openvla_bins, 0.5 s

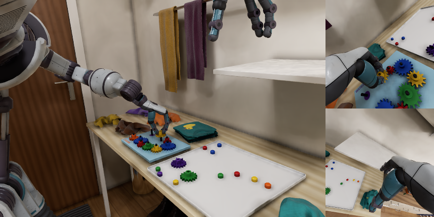R 182 -183 581, 8 96 27, 92 -17 35, 119, tips 21 -14 152, 30 130 154, 6 130 155. L -14 111 1247, 10 96 26, -96 17 -23, 12, tips 22 -42 153, 34 -74 154, 9 -74 154. Camera 518, -8 -96 -26

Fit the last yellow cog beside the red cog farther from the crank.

128 128 128 128 128 128 255 128 128 128 128 128 128 128 128 128 129 137 130 128 128 128 0 128 128 128 128 128 128 128 128 128
